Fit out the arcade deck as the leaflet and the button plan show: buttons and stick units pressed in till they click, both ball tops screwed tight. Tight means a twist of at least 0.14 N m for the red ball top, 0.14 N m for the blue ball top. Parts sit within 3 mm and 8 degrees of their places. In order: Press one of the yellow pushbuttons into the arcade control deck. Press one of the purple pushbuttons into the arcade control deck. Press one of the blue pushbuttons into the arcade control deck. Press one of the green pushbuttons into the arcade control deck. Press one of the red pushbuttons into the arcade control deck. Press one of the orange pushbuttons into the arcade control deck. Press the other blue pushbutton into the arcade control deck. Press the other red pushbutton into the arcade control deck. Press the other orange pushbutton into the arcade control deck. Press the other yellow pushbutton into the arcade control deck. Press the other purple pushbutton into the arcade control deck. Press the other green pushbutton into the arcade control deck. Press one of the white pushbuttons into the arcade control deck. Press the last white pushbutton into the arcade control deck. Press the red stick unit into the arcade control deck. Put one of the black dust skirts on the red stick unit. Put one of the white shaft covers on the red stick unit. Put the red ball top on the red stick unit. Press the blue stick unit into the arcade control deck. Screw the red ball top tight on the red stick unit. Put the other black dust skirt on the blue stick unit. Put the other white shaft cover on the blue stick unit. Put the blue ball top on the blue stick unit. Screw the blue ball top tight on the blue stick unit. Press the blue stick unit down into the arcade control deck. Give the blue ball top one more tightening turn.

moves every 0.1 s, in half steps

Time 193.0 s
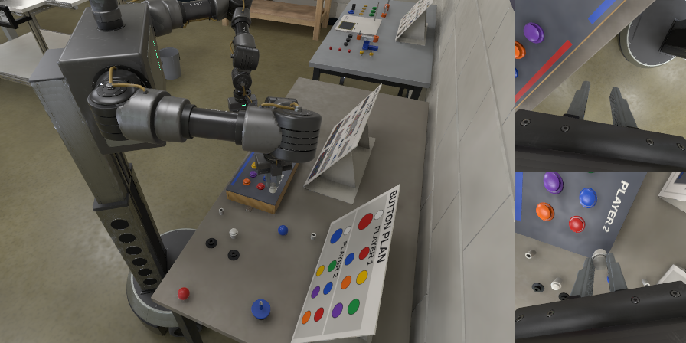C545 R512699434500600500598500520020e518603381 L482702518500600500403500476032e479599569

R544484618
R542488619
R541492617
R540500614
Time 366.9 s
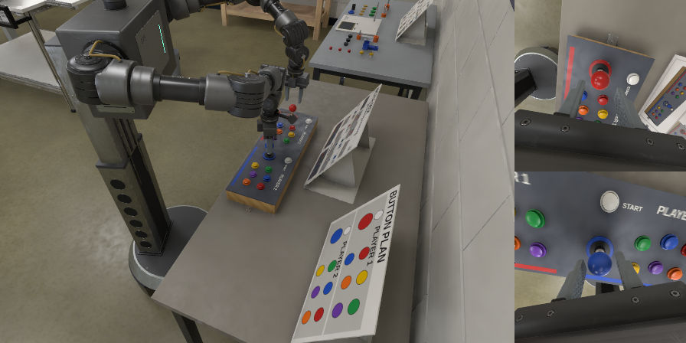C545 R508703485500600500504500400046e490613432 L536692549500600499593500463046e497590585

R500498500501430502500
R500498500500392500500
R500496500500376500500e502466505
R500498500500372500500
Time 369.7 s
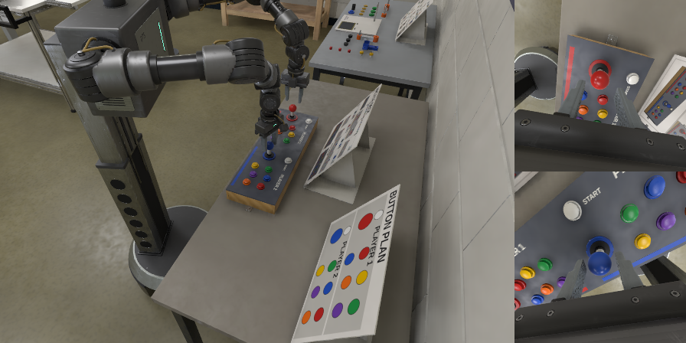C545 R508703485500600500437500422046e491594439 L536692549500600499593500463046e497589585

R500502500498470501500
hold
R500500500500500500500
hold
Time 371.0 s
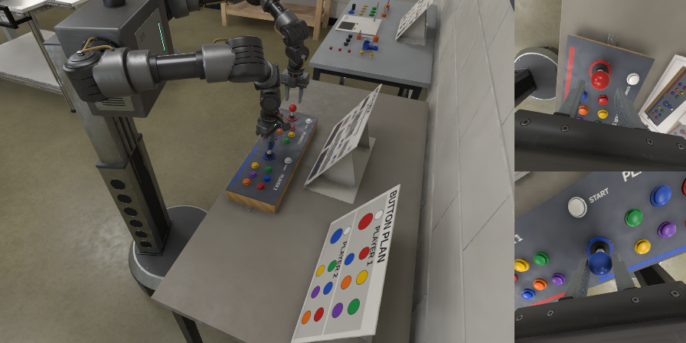C545 R509703485500600500439500420033e491593440 L536692549500600499593500463046e497589585

R498502501500608500500
R497504499500624500500
R499504498500626500500
R500504500500628500500
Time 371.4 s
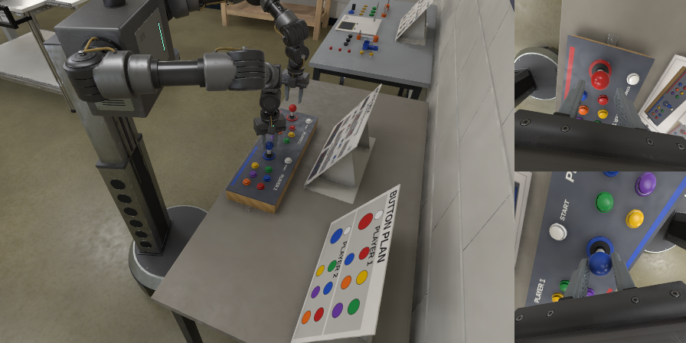C545 R509703485500600500401500483033e491599437 L536692549500600499593500463046e497589585

R500504500499628498500
R499504498499628498500
R499504498499626498500
R499504498500628500500
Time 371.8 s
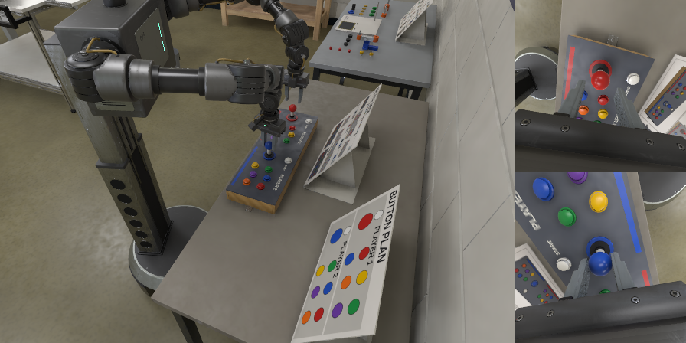C545 R509703485500600500422500562033e491606433 L536692549500600499593500463046e497589585

R499504498500628500500
R499504498500628500500e499516494
R499504498500626500500e502502499
R499504498498626501500e501498506
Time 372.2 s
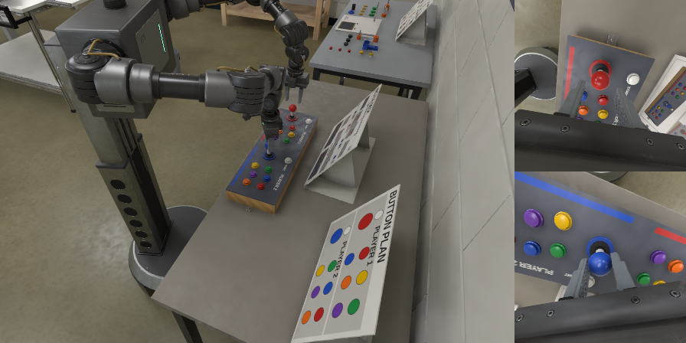C545 R509703485500600501493499600033e491610432 L535693549500600499593500463046e497590585

R497504499498628501500e500498504
R497504499498630501500e499504503
R497504499498628501500e499502503
R499504498499628503500e498504501
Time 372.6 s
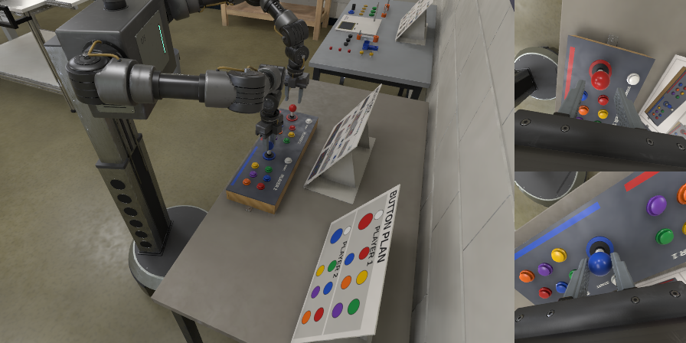C545 R509703485501600500570499572033e491610432 L536692549500600499593500463046e497590585

R499504498499626503500e499498503
R497504499498626501500e499500503
R497504499498628501500e499500503
R497504499501628502500e500504500
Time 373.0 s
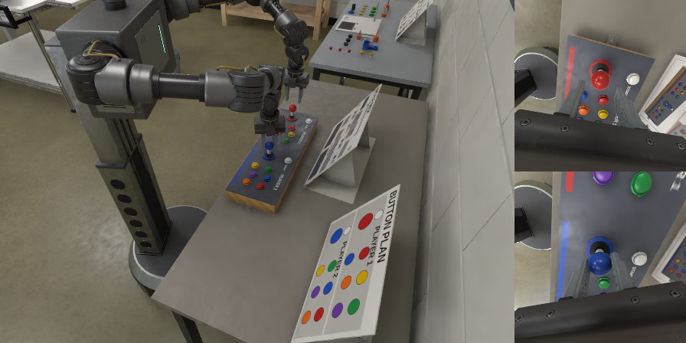C545 R509703485501600500600499496033e491610432 L535692549500600499593500463046e497590585

R497504499501628502500e499506503
R497504499501628502500e500500504
R497504499501610502500
R497504499501582502500e500508500
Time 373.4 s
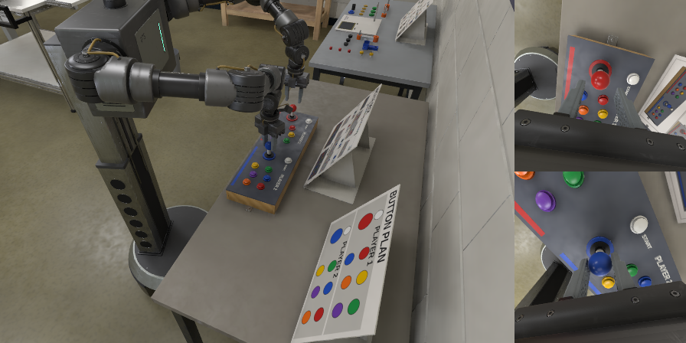C545 R509703485501600500566499425033e491610432 L535692549500600499593500463046e497589585

R497504499501550502500
hold
R497504499501506502500
hold
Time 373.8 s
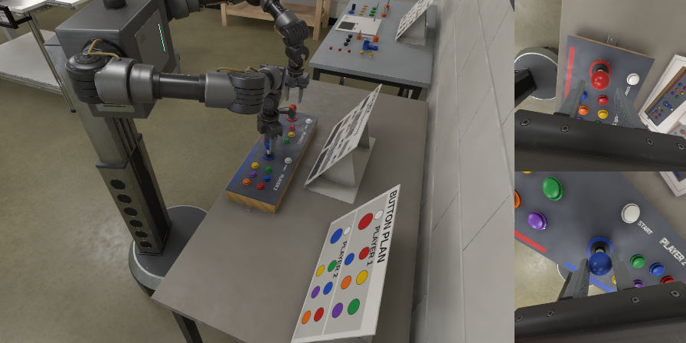C545 R509703485501600500548499412033e490611432 L536692549500600499593500463046e497590585

hold
R497504499501498502515
R497504499501498502513
hold
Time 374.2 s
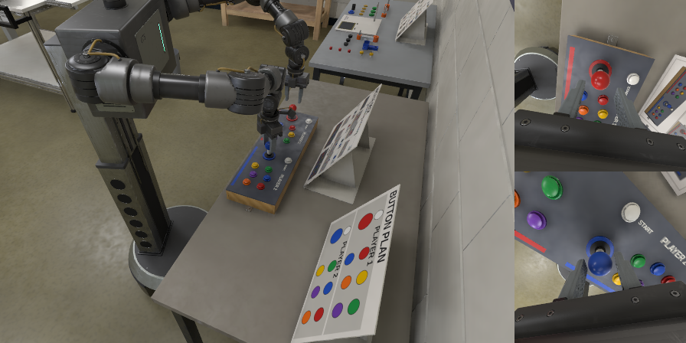C545 R508703485500600500548500412048e490611432 L536692549500600499593500463046e497590585

hold
R500500500500492500500
R500498500500458500500
R500498500500418500500
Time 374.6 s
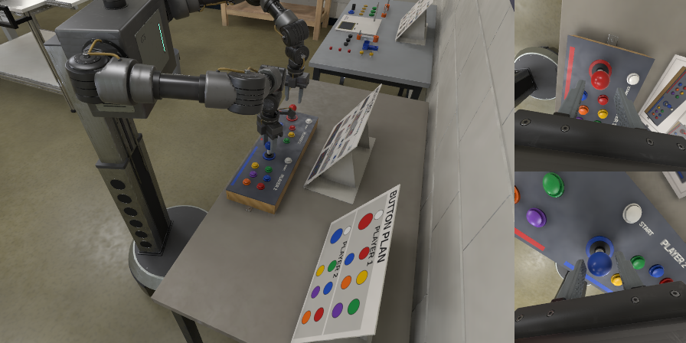C545 R508704485500600500555500417046e490611432 L536692549500600499593500463046e497590585

R501496502500392500500e502464510
R500498500500386500500
R500498500500386500500
R500498500500386500500
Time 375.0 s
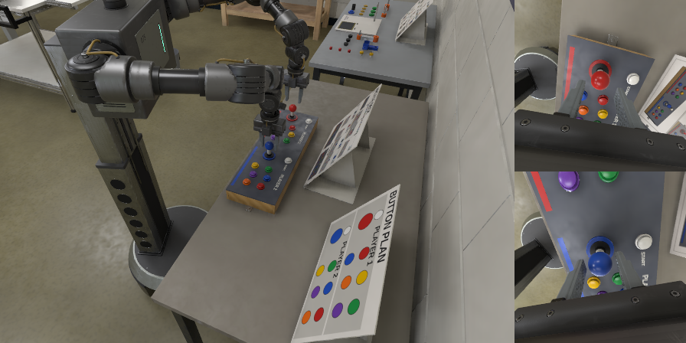C545 R509703485500600500597500474046e491605434 L536692549500600499593500463046e497590585

R500500500500384500500
R500500500500388500500e501468517
R497500499500414500500
R500498500500446500500
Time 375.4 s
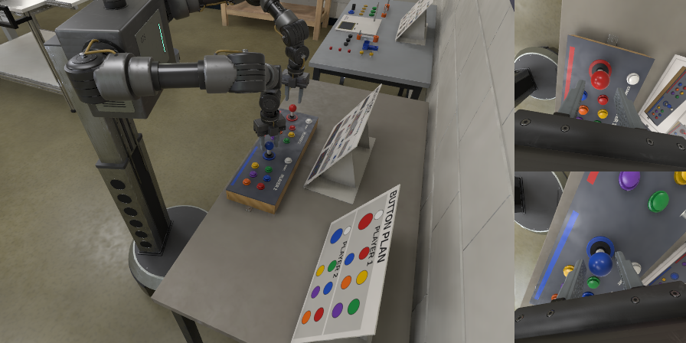C545 R509703485500600500591500543046e491599437 L536692549500600499593500463046e497590585

R500500500500476500500
R500500500
hold
hold
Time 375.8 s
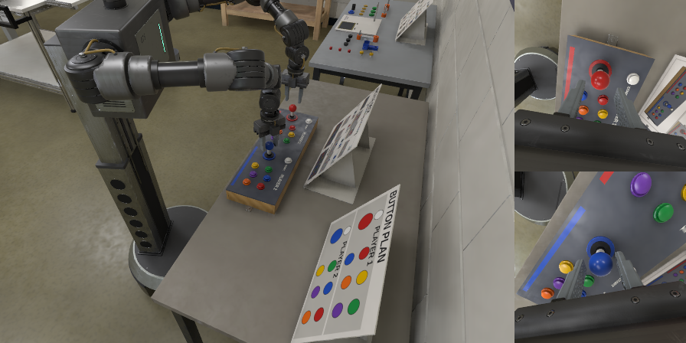C545 R508703485500600500585500552046e491599437 L536692549500600499593500463046e497590585

hold
R500500500500500500460
R500500500500500500460
R500500500500500500460
R500500500500500500462
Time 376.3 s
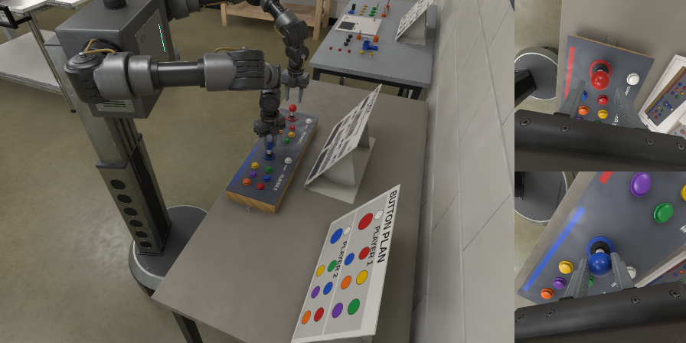C545 R509703485500600500585500552032e491599437 L536692549500600499593500463046e497590585

hold
hold
R499500498500522500500
R499500498500562500500
R499502498500596500500
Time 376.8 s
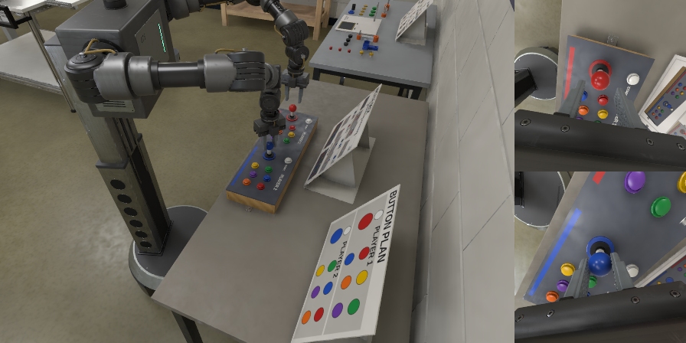C545 R509703485500600500592500538032e491600436 L536692549500600499593500463046e497590585

R499502498500612500500e501532488
R499504498500614500500
R497504499500614500500
R497504499500614500500e499526492
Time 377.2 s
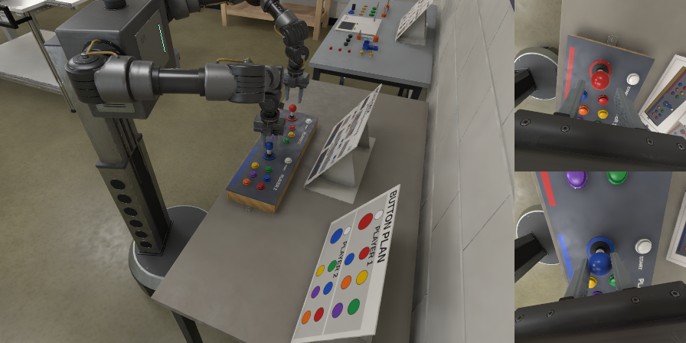C545 R509703485500600500594500466032e491606434 L536692549500600499593500463046e497590585

R497504499500616500500
R499504498500600500500
R499504498500568500500
R499504498500536500500
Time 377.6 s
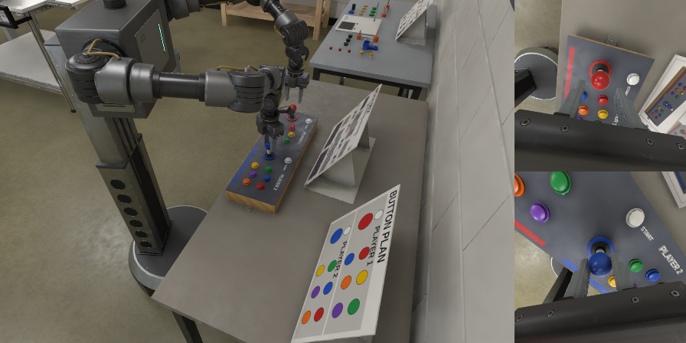C545 R509703485500600500555500417032e491610432 L536692549500600499593500463046e497590585

R499504498500516500500
hold
hold
R497504499500498500514
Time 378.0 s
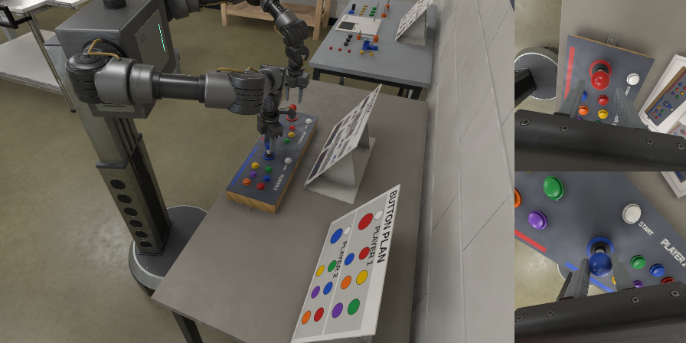C545 R509703485500600500549500413032e490611432 L536692549500600499593500463046e497590585

hold
hold
hold
R500498500500492500500
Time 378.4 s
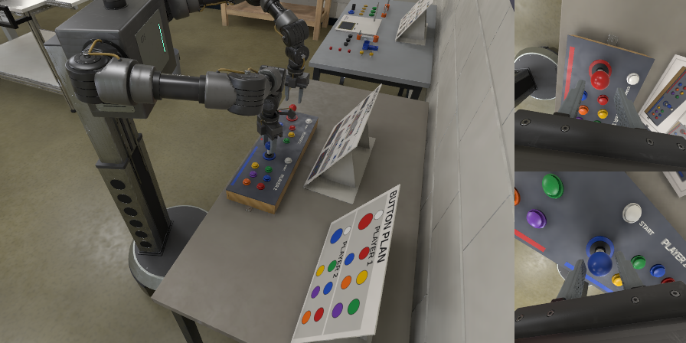C545 R508704485500600500549500413046e490611432 L536692549500600499593500463046e497590585

R500498500500454500500
R500496500500410500500
R500496500500380500500e505462515
R500498500500374500500
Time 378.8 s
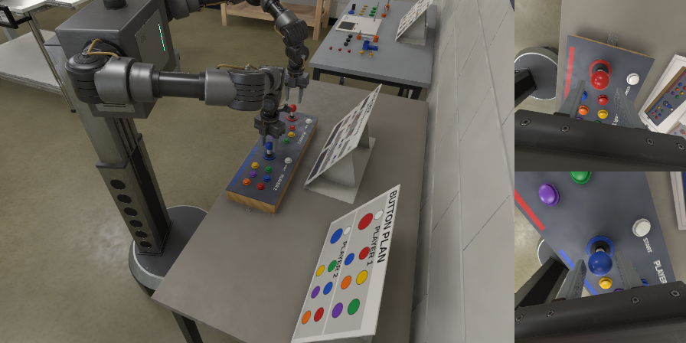C545 R508703485500600500584500445046e491608433 L536692549500600499593500463046e497590585

R500498500500372500500
R500498500500374500500
R500500500500374500500
R500500500500372500500e499462522
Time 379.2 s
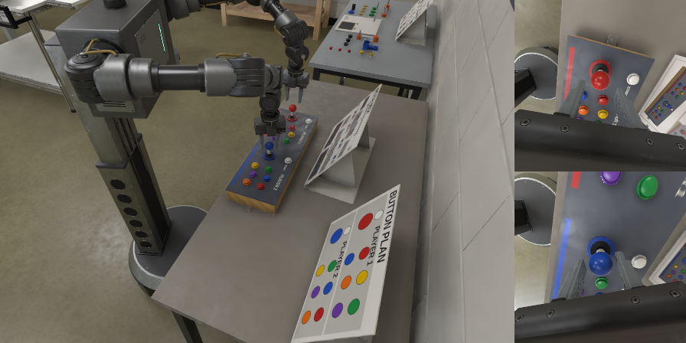C545 R509703485500600500597500525046e491601436 L536692549500600499593500463046e497590585

R500500500500372500500
R500498500500374500500
R498498501500372500500e500480509
R499500498500372500500e501492502
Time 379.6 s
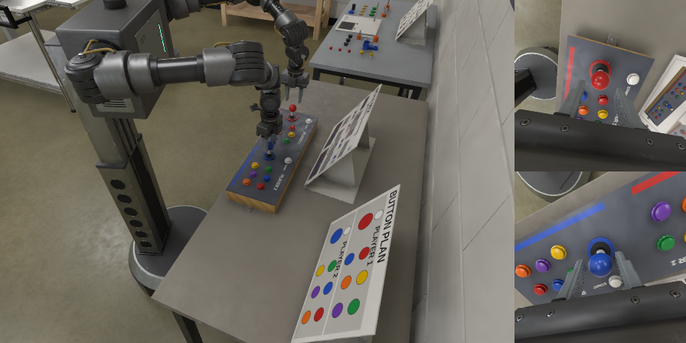C545 R508703485500600500546501589046e491595440 L536692549500600499593500463046e497590585

R499500498502372499500e500500496
R500500500500376500500e501502497
R500500500500390500500
R501498502500412500500e501502497
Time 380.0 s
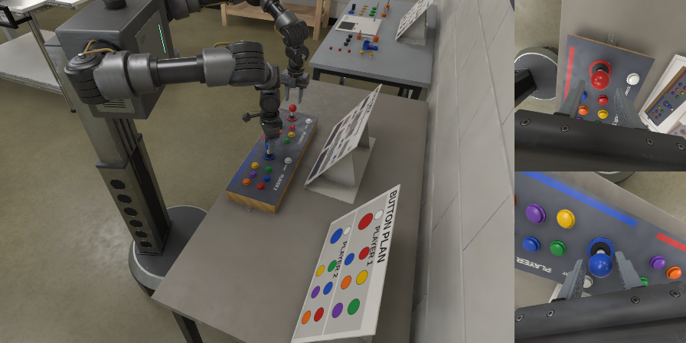C545 R508703485500600500468500595046e491595440 L536692549500600499593500463046e497590585

R500498500500446500500
hold
hold
hold
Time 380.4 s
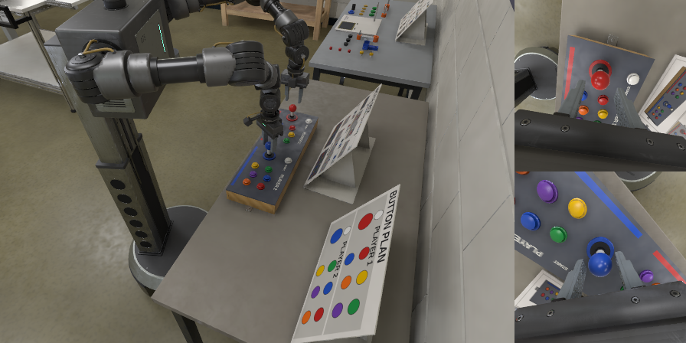C545 R509703485500600500446500584046e491595439 L536692549500600499593500463046e497590585

R500500500500500500460
R500500500500500500460
R500500500500500500460
R500500500500500500467
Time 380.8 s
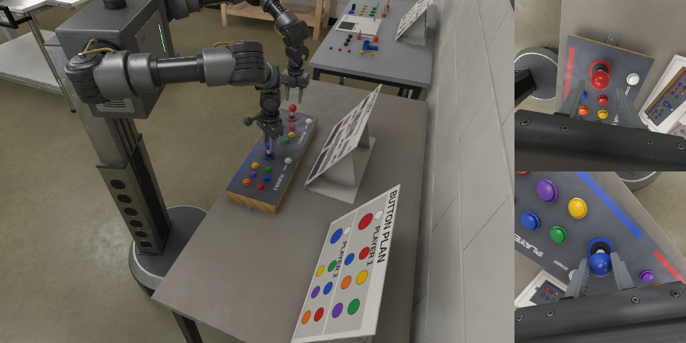C545 R509703485500600500446500584032e491595439 L536692549500600499593500463046e497590585

R500500500500508500500
R500502500500544500500
R500502500500584500500
R499504498500610500500
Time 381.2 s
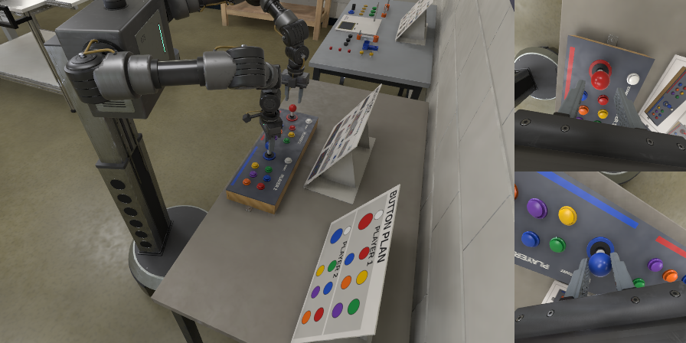C545 R509703485500600500478500598032e491598438 L536692549500600499593500463046e497590585

R497504499500616500500
R497504499500618500500
R498504501500620500500
R499504498500620500500
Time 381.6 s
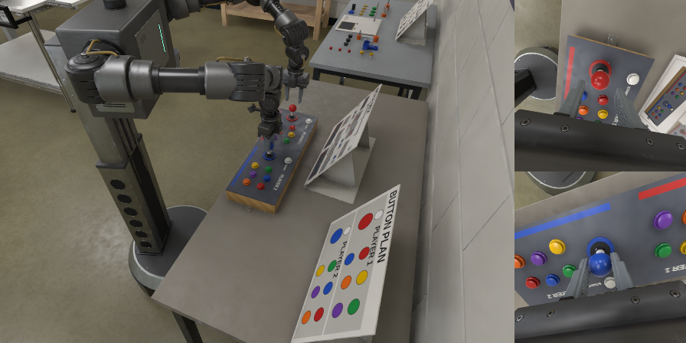C545 R509703485500600500552500585032e491604434 L536692549500600499593500463046e497590585

R499504498500620500500e499528492
R499504498500618500500
R497504499500618500500
R499504498500620500500e499516498
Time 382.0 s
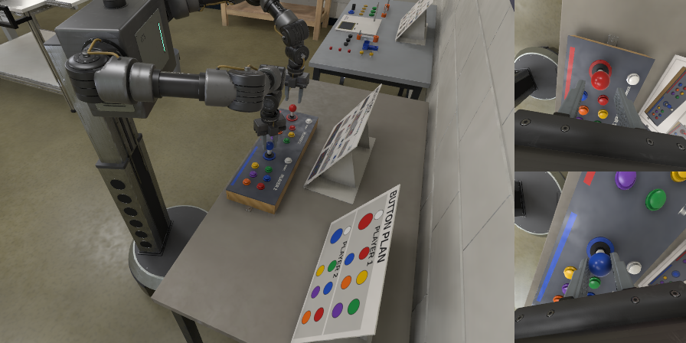C545 R509703485500600500597500525032e491610432 L536692549500600499593500463046e497590585

R497506499500618500500e500508500
R497506499500618500500e500500500
R497506499500618500500e500506500
R497506497500620500500e499502498
